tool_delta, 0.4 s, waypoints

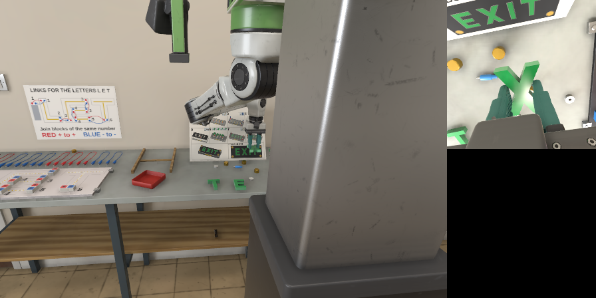R 162 423 1147, 0 100 0, 99 0 11, 31. Base. Camera 537, 1 36 93, 100 -2 0

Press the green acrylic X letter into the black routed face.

R500500500500500500469 B506481500
